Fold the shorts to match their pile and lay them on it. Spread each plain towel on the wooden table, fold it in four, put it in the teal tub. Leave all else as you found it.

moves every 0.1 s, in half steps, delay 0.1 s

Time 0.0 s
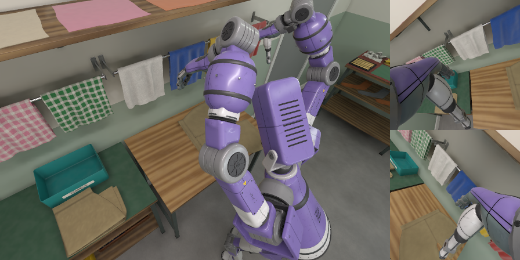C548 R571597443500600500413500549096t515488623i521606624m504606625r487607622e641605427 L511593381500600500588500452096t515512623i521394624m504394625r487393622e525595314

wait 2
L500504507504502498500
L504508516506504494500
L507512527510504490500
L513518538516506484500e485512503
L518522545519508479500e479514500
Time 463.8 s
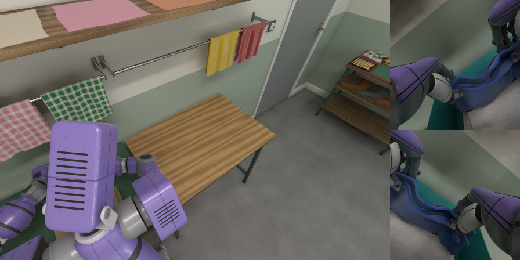C548 R347733395473591532442458570002t521541623i522561627m505556625r488550622e450703373 L317733374477591535549542424002t521459624i525440626m504443625r487448622e328692264

R506524490488500489500 L506524490487500490500
R506522490488500489500 L506520490484500491500i500526488
R509522489485500489500 L509520489483500490500t502465480
R509518489485500489500e495492504 L509516489485500489500
R509516489486500488500 L509516489485498489500
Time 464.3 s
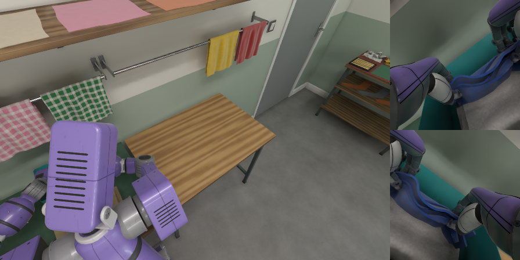C548 R349740392483596520438474574002t521541623i522560627m505555625r488550622e449704372 L319740371486597522552526419002t519459624i519439626m504444625r487448622e328689266

R509512489488500489500t500534481 L507514488486500492500
R506510490489500491500 L508512491488500493500
R505510491491500492500 L507508492490500494500
R503506495494500494500r500499500 L505506496493500496500
R501502498 L501504498
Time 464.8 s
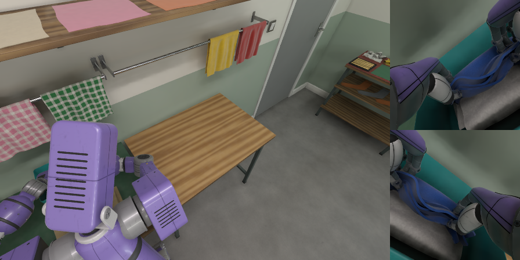C548 R351743389491599510436487576002t521540623i522560627m505555625r488550622e447702372 L321743368492599511554513417002t519459624i519440626m504444624r487448622e327688267

R500500500498500499500
hold
L500500500498500499500
hold
hold
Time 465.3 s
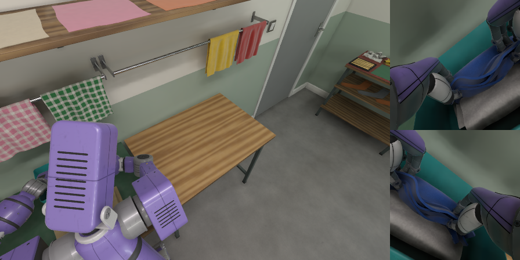C548 R351743389492599509436488576002t521540623i522560627m505555625r488549622e447702372 L321743368493599510554512417002t519459624i519440626m504444624r487448622e327688268

R504500493498500499500i497473488 L506498494499500497500t502465480i500525489
R507500488497500498500t498526487i497478491m500493496r500502500 L509498489498498496500t500474487i501520492m501507497r500499500
R509498489498500496500t495506497i499493496m500502499r500508500 L507500488497498498500t497494496i500506497m500498499r500492500
R508498491496500495500t495497501i501497499m500503501r500508500 L506500490497500498500t495504500i498502499m500498500r500493500
R506498494495500497500t495490501i502503499m500509501r500511500 L505498491495500497500t494511500i498495499m500492501r501492499
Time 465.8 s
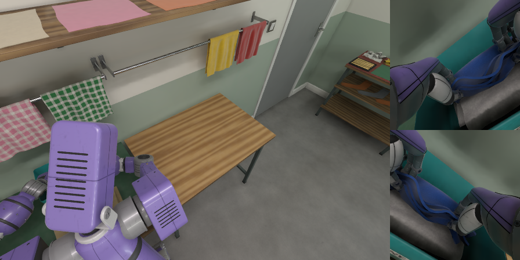C548 R353743386494600507436490576005t520539623i520562626m504556624r488554622e447703372 L323743366495600508555510417006t520462624i522439626m504442624r487443622e327688267

R503498495495500497500t494493501i500499499m500505501r500505500 L504498493495500497500t495507500i499499499m500496501r500496500
R503498495496498495500t495490499i500504498m500509500r500508500 L505498496495500497500t496510500i500494500m500491501r500492500
R503498495496498495500t497495499i500501499m500502500r500502500 L502498497495500497500t499504500i500497500m500496500r500496500
R503498495495500497500t499493499i500507500m500505500r500507500 L502498497496500495500t501505500i500494500m500494500r500493500
R502498497495500497500t501498500i500504501m500502500r500504500 L502498497496500495500t501501500i500498500m500498500r500497500
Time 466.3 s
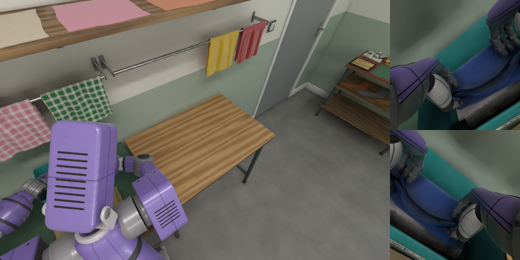C548 R354743385497600503435496576024t513526624i521564625m504566625r488564622e447702373 L324743364498600504555504416026t514474624i521434625m504433625r488434621e327687267

R502498497496500495500t502497501i500506501m500506500r500507500 L503498495495500497500t501504500i500496500m500496500r500495500
R502498497496500495500m500504500r500504500 L503498495495500497500t500502500
R502498497498500496500t501498500i500503500m500504500r500504500 L504498498495500497500t500503500i500497500m500497500r500496500
R504500498496500495500m500501500 L501498498495500497500t500503500i500497500m500498500
R504500498495500497500t500498500i500502500m500502500r500502500 L502498497495500497500m500498500r500498500
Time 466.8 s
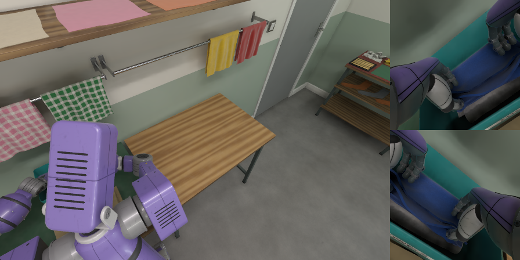C548 R355742384501600499435501576035t515522624i521571626m504572625r488572622e446701373 L325742363501600499555499416035t515478624i521429625m504428625r487427622e326686268

R502498497495500497500t500498500i500502500 L502498497495500497500t500502500i500498500m500498500r500498500
R502498497496500495500t500498500i500502500m500502500r500502500 L504498498495500497500
R502498497496500495500r500501500 L504500498495500497500
L501500498
hold
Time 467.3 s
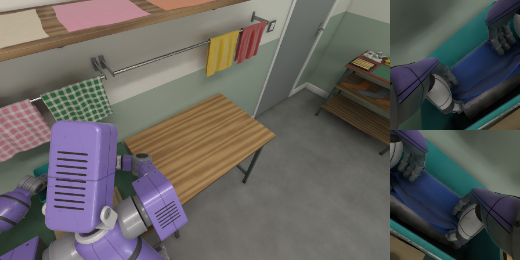C548 R356742383505600495435507576039t515520624i521574626m504574625r488575622e445700372 L326742362504600494555493417039t515480624i521426625m504426625r487425622e326685269

R500500500
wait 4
R501494498t500499500i500501500r500501500 L501494498498500499500t500501500i500499500
R501484498498502499500m500501500 L502486497497500498500m500499500r500499500
R501476498497502498500t500499500 L501476498497500498500i500499500
R501470498 L501470498e494480503
R500464500 L500464500
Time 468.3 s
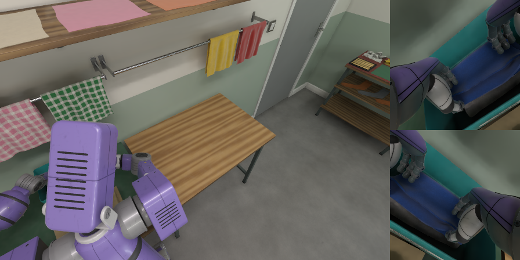C548 R356739382505600493436509576041t515519624i521575626m504575625r488576622e444699373 L326739361505600492555491417041t514481624i521425625m504425625r487424622e326684269

R499458502e496476511 L499458502
R499456502502500501500 L498456503502500501500
R501460503503500502500m500499500 L499460502503500502500m500501500r500501500
R502460501506500506500 L501460498507500504500
R505460499509500508500t500501500i500499500r500499500 L504458498510500506500t501499500i500501500
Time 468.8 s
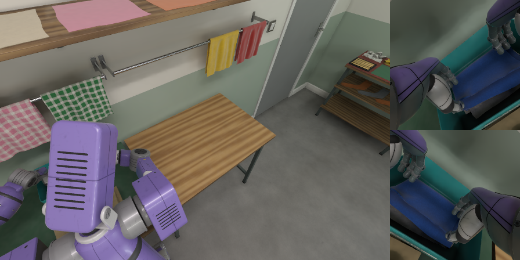C548 R356728383504600494436507576041t515519624i521575626m504575625r488576622e443694375 L326728362504600494555492417041t514481624i521425625m504425625r487424622e324679269

R513460498509500508500m500499500 L508460498512500507500t501495500i500502500m500501500r500501500
R516462500509500508500t500502500i500498500m500499500r500498500 L512462495510500506500t500498500m500501500r500502500
R519464499509500508500t501505499i500497499m500498499 L514462496510500506500t500496500i500502500m500502500
R521464500509500508500t500502500i500498500m500498500r500498500 L515462497509500508500t501491498i500505499m500504499
R521466500509500508500t500504500i500497500 L514466496509500508500t500499500i500501500m500501500
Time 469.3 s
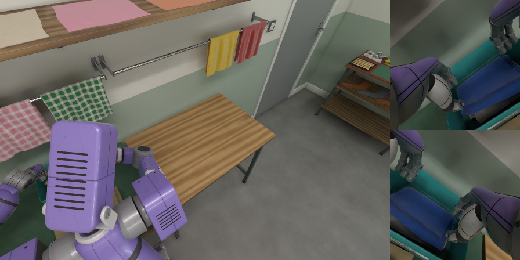C548 R359717383497600503436495577037t515521624i521573625m504573625r488574622e447693378 L328717361498600504555505416036t515478624i521427625m504427625r487427622e323676265

R518468501508500507500t500499500i500500501 L514470496509500505500t500503500i500499500r500501500
R512476500507500504500t500499500 L511476497507500504500t499505501i500498501
R507484500505500503500i500501500e508490507 L505484499505500503500
R504492500 L501492498
hold
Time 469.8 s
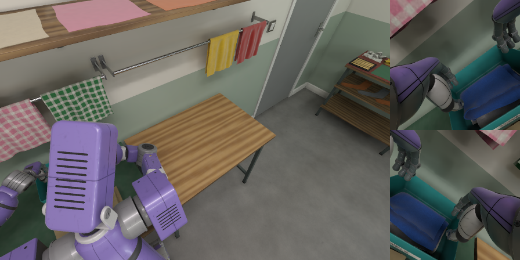C548 R363710383491599511436486576035t515522624i521572626m504572625r488573622e451691381 L331709361493599512554514417035t515478624i521428625m504428625r487428622e323675263

hold
hold
B499499500
B494495500
B486488500
B477480499
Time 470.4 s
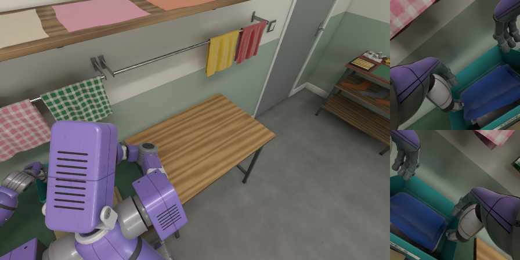C548 R364710383491599511436486576035t515522624i521572626m504572625r488573622e453691381 L331710360493599512554513417035t515478624i521428626m504428625r487428622e324675263

B470474499
R505498499 B465471499
B465471500
L500500500 B468473500
B475478500
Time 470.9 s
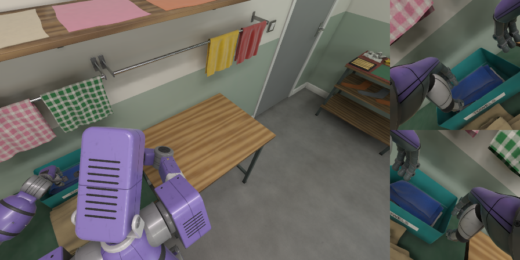C548 R385709378491599511437486576035t515522624i521572626m504572625r488573622e473691375 L353709355493599512554514417035t515478624i521428626m504428625r487428622e345675258

B483486499
B493494499
B500498500
B502497500
B501493500
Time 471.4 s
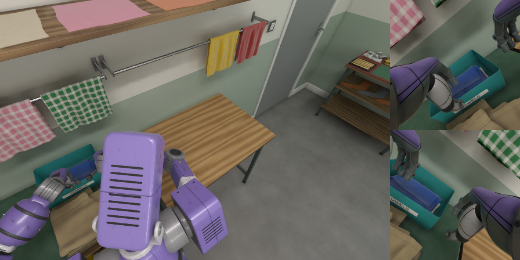C548 R396709375491599511437486576035t515522624i521572626m504572625r488573622e484691373 L363709353493599512554514417035t515478624i521428626m504428625r487428622e355675256

B500488500
B499484500
B499481500
B500479500
B500476500
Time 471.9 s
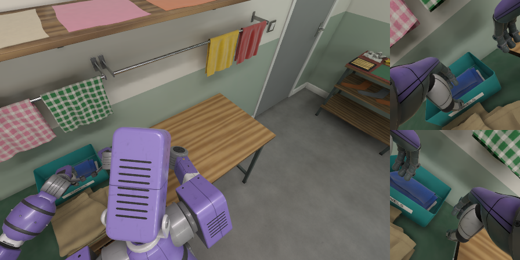C548 R401709379491599511437486576035t515522624i521572626m504572625r488573622e489691377 L369709357493599512554514417035t515478624i521428626m504428625r487428622e360675260

B500474500
B500471499
B500469499
B500467500
B500465500
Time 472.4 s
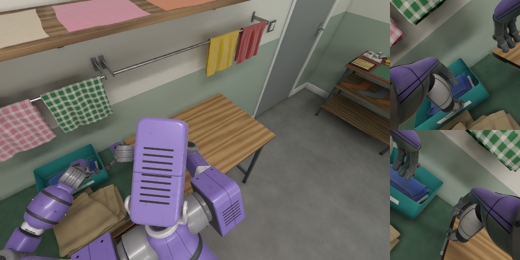C548 R413709388491599511437486576035t515522624i521572626m504572625r488573622e502691386 L381709366493599512554514417035t515478624i521428626m504428625r487428621e373675268

B500464500
B500463500
B501461499
B501461499
B500461500
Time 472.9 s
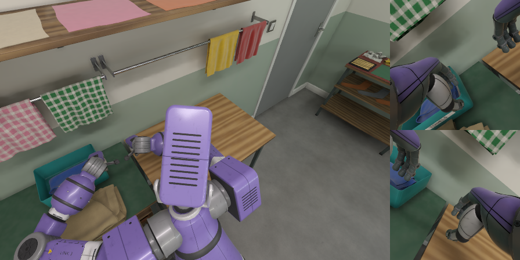C548 R430709400491599511437486576035t515522624i521572626m504572625r488573622e518691397 L397709377493599512554514417035t515478624i521428626m504428625r487428621e389675280

B500462500
B500463499
B500463499
B500464500
B500465500
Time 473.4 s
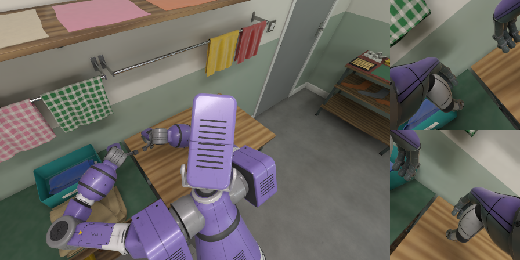C548 R447709412491599511437486576035t515522624i521572626m504572625r488573622e535691409 L415709390493599512554514417035t515478624i521428626m504428625r487428621e406675293

B500467500
B500469500
B500471500
B500474499
B501477499
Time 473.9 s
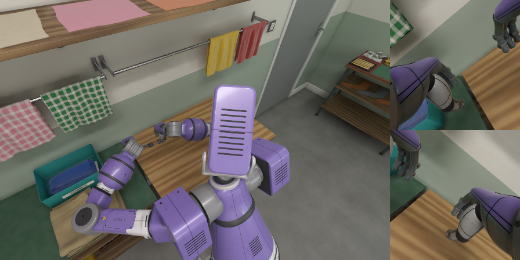C548 R462709422491599511437486576035t515522624i521572626m504572625r488573622e550691420 L430709400493599512554514417035t515478624i521428626m504428625r487428622e421675303

B501479500
B500482500
B500486500
B500489500
B500493500
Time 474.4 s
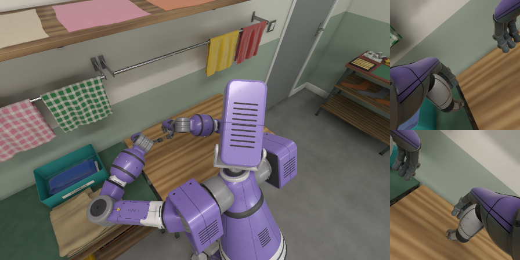C548 R471709429491599511437486577035t515522624i521572626m504572625r488573622e559691426 L439709407493599512554514417035t515478624i521428626m504428625r487428622e429675309

B500496500
hold
B500497500
B501494500
B501491500
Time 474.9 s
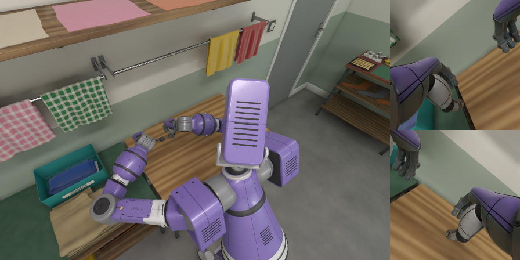C548 R472709430491599511437486577035t515522624i521572626m504572625r488573622e561691427 L440709408493599512554514417035t515478624i521428626m504428625r487428622e431675311

B502488500
B502485500
B502483500
B503480500
B504477500
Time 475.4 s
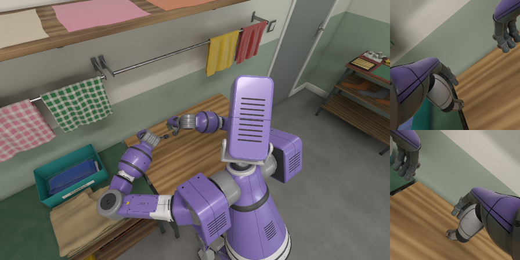C548 R478709435491599511437486577035t515522624i521572626m504572625r488573622e566691432 L445709413493599512554514417035t515478624i521428626m504428625r487428621e437675315

B504475500
B504472500
B504470500
B504468500
B505466500
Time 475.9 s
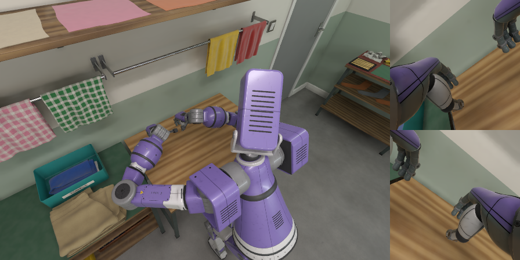C548 R488709445491599511437486577035t515522624i521572626m504572625r488573622e577691442 L456709422493599512554514417035t515478624i521428626m504428625r487428621e447675325

B505465500
B505464500
B505463500
B506463500
B506461500
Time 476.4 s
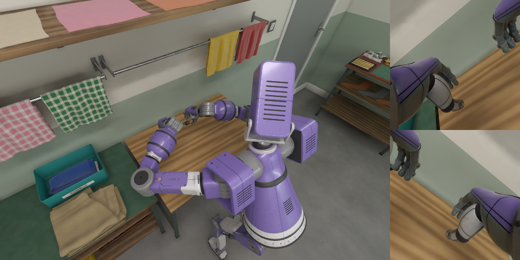C548 R503709458491599511437486577035t515522624i521572626m504572625r488573622e591691455 L470709436493599512554514417035t515478624i521428626m504428625r487428622e462675339

B505461499
B505461499
B506461500
B506461500
B505463500
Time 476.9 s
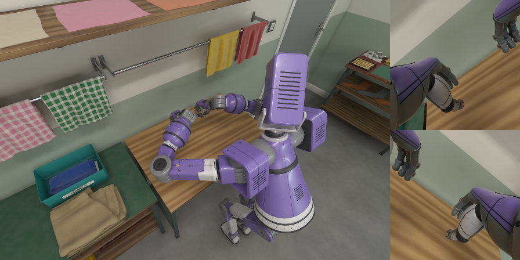C548 R519709473491599511437486577035t515522624i521572626m504572625r488573622e607691470 L487709451493599512553514417035t515478624i521428626m504428625r487428621e477675354

B505464500
B505465500
B505466500
B505466500
B505469500
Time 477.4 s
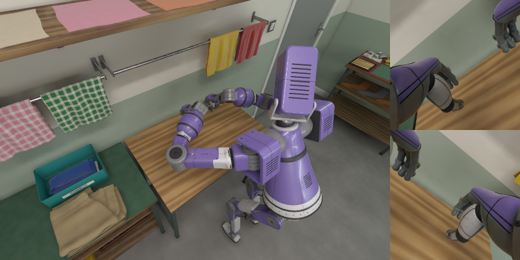C548 R534709487491599511437486577035t515522624i521572626m504572625r488573622e622691484 L501709465493599512553514417035t515478624i521428626m504428625r487428622e492675367

B504471500
B504474500
B504475500
B503478500
B503480500
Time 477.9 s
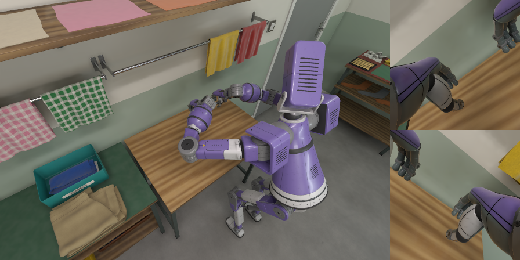C548 R545709498491599511437486577035t515522624i521572626m504572625r488573622e633691495 L513709476493599512553514417035t515478624i521428626m504428625r487428622e504675378

B502483500
B502486500
B502489500
B501492500
B500495500
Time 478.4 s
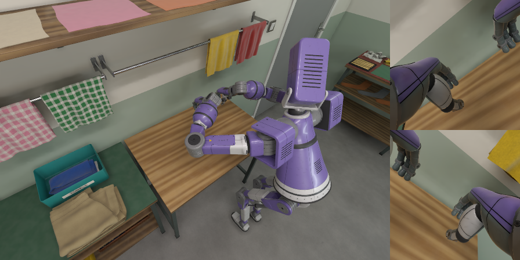C548 R552709504491599511437486577035t515522624i521572626m504572625r488573622e640691501 L519709482493599512553514417035t515478624i521428626m504428625r487428622e510675384

hold
hold
hold
hold
hold
